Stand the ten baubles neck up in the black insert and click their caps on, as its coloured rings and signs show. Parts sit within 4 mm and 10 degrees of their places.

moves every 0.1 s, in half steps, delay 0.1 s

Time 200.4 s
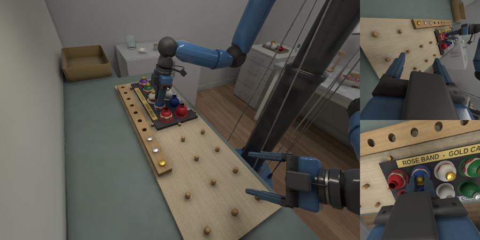C542 R482610406485599492454500589023e566565435 L547589303437558552514443581075e634561335

hold
hold
R500492502
R500480502
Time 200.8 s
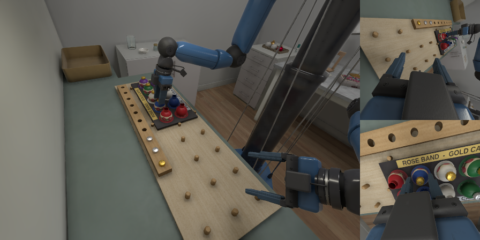C542 R482611406485599492454500589042e566565435 L547589303437558552514443581075e634561335

R500468490
R499464473
R495470448
R493482424
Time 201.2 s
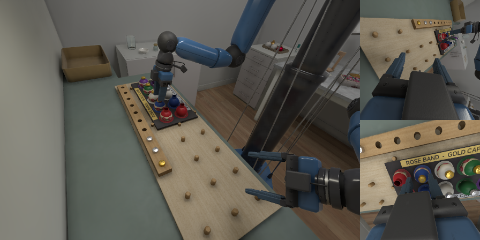C542 R481604403485598492454500589042e564565434 L547589303437558552514443581075e634561335

R490494407
R489500401
R491500399
R491500399
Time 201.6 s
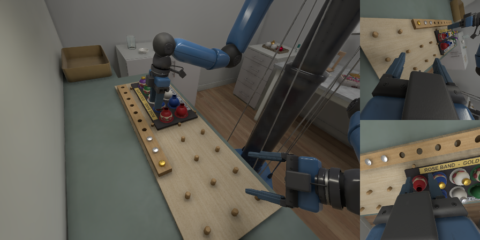C542 R479603384485599492454500589042e556562426 L547589303437558552514443581075e634561335

R490508403
R491518409
R493528426
R495540448
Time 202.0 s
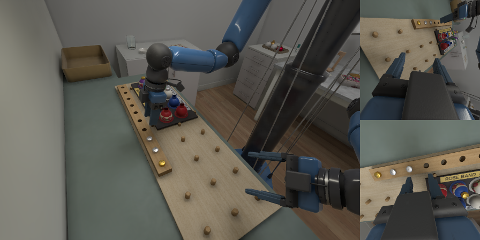C542 R477605362485599493454500589042e549557415 L547589303437558552514443581075e634561335

R497540471
R500532490
R500518498
R500508502
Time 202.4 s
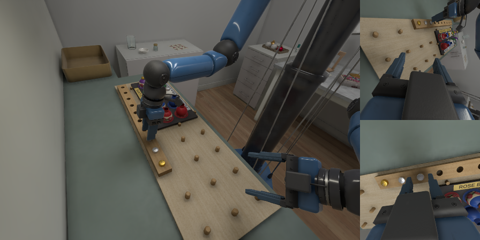C542 R476613354485599492454500589042e546554410 L547589303437558552514443581075e634561335

hold
hold
hold
R500514500
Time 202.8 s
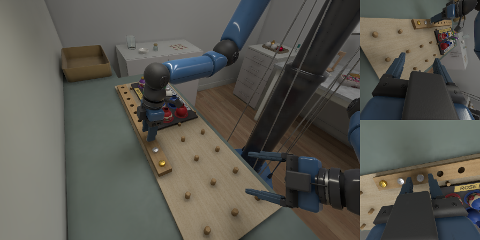C542 R476614354485599492454500589042e546554410 L547589303437558552514443581075e634561335

R500528500
R500528500
R500520500
R500512500
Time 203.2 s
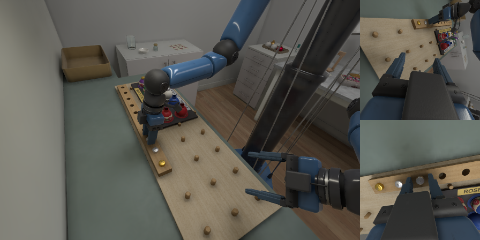C542 R476619354485599492454500589042e546554410 L547589303437558552514443581075e634561335

hold
R500502500500500500460
R500502500500500500460
R500502500500500500460
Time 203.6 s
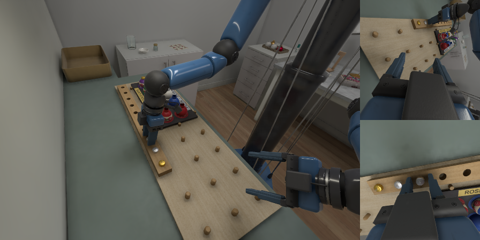C542 R476620354485599492454500589042e546554410 L547589303437558552514443581075e634561335

hold
R502502498500500500472
hold
hold
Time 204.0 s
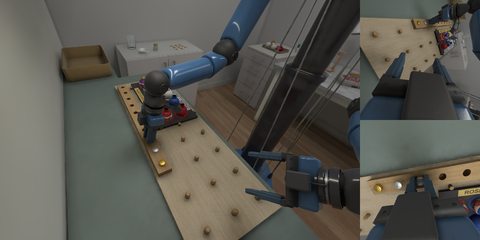C542 R476620354485599492454500589023e546554410 L547589303437558552514443581075e634561335

hold
hold
R500490500
R500474500
R500454502
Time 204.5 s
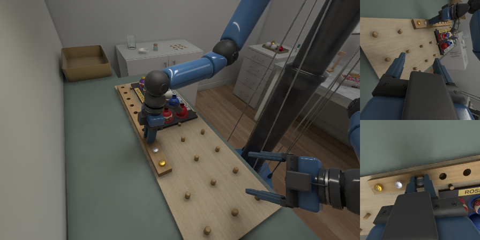C542 R476619354485599492454500589023e546554410 L547589303437558552514443581075e634561335

R503442507
R508434522
R515434541
R523450565
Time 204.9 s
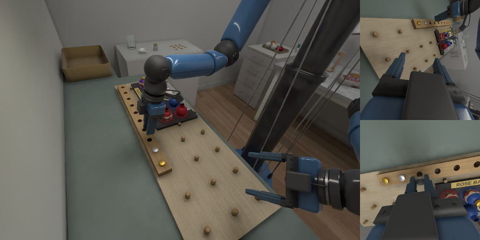C542 R477607356484598492454500589023e548555412 L547589303437558552514443581075e634561335

R530468584
R536484596
R536496598
R536502598
